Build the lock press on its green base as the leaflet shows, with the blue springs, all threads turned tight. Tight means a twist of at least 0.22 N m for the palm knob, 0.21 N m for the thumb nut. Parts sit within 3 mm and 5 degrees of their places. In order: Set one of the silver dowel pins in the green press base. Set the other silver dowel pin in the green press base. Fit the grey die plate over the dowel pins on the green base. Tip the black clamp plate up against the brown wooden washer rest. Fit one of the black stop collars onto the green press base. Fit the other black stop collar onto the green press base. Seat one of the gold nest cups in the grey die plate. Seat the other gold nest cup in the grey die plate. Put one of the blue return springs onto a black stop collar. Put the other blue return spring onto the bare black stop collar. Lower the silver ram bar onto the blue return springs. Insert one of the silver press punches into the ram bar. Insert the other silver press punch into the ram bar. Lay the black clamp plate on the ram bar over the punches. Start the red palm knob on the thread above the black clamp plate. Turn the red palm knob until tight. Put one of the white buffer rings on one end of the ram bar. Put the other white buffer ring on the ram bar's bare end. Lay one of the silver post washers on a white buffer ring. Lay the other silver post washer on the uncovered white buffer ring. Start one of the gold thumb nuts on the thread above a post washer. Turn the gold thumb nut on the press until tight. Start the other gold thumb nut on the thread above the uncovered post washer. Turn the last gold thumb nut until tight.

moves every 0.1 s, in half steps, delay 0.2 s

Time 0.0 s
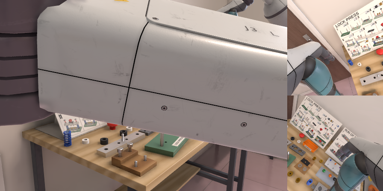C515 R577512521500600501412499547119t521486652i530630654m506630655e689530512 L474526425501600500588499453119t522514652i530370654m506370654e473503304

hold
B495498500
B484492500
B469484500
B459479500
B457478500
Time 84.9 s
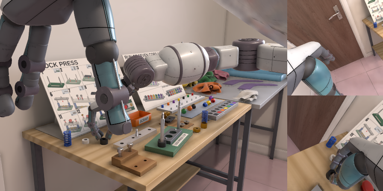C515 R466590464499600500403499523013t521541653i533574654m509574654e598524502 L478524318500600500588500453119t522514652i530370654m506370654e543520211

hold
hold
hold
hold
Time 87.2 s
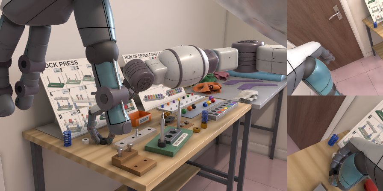C515 R466593463500600500403500524019t522538653i534578654m509579655e597526502 L478524318500600500588500453119t522514652i530370654m506370654e543520211

hold
hold
R502486499
R505468502500502500500
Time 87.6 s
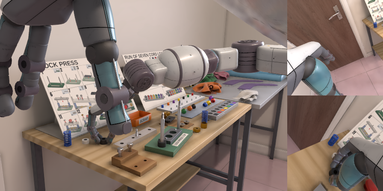C515 R466593463500600500403500524019t522538653i533577654m509578655e597526502 L478524318500600500588500453119t522514652i530370654m506370654e543520211

R518446507500506500500e515470509
R537434510500512500500e529464518
R560428518500518500500e549458527
R576432526500520500500t500509498i500497499e564462533
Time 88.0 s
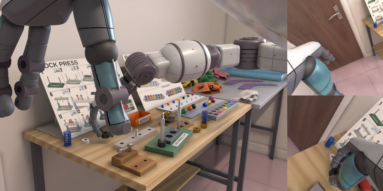C515 R469586464500600500404500527019t522538653i533577654m509578655e599523503 L478524318500600500588500453119t522514652i530370654m506370654e543520211

R587436530500520500500t500510498i500496500m500493498e571462533
R593444530499520498500t500512497i499496499m500493497
R598450530499520498500
R599456534499522498500
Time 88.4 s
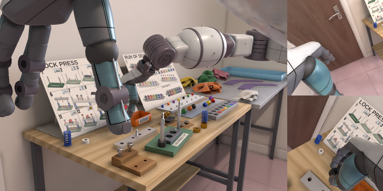C515 R485572469498600500408498540019t522539653i534577654m509578655e611515509 L478523318500600500588500453119t522514652i530370654m506370654e543520211

R602460535499522498500e583482527 Le500502500
R602462535498520496500e584480523
R604466534499520498500e585486520
R603470532501520497500e586494518
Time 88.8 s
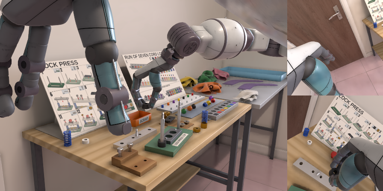C515 R508562476498600500416499555018t521539653i533577654m509578655e633510517 L478524318500600500588500453119t522514652i530370654m506370654e543520211

R598476532501520497500e582494513
R586480528498518496500
R566494522498512496500
R543504514499506498500
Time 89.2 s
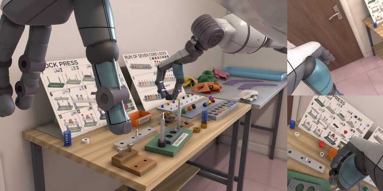C515 R528557482498600500425499566018t521539653i533577654m509578655e651509520 L479524318500600500588500453119t522514652i530370654m506370654e543520211

R521508508
Rt500508498i500498499m499494498
R500500500501500497500i500498500
hold
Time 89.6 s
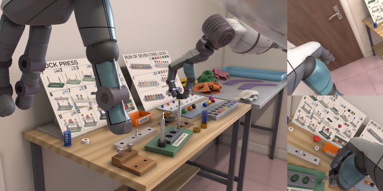C515 R534557484499600500426499568018t521539653i533577654m509578655e656511520 L479523318500600500588500453119t522514652i530370654m506370654e543520211

hold
R500508500
R500518500500498500500
R500526500
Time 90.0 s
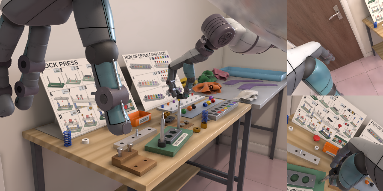C515 R534557484500600500426500568019t521539653i533577655m509578655e656511520 L478524318500600500588500453119t522514652i530370654m506370654e543520211

R500530500
R500530500
R500530500
R500534500e503504501
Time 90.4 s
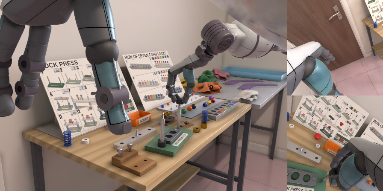C515 R534563484500600500426500567019t521539653i533577655m509578655e656513521 L478524318500600500588500453119t522514652i530370654m506370654e543520211

R500546500
R500564500t499509498i500496499
R500578500t499510498
R500578500t500511497i499495498m500492497
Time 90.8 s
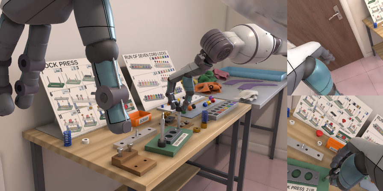C515 R534573484500600500426500567019t521539653i534577655m509578655e656516521 L479523318500600500588500453119t522514652i530370654m506370654e543519211

R501568497e496522502
R502548499e501512502
R502530499
R500512500
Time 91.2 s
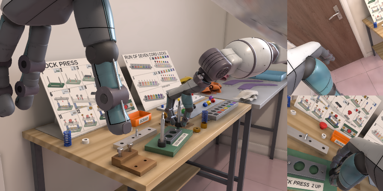C515 R534586484500600500426500567018t521539653i533577654m509578655e655520521 L478524318500600500588500453119t522514652i530370654m506370654e543520211

hold
hold
Rt500508498i500497499m500494498
Rt500503500i500499500m500498500
Rt500499500i500501500m500501500
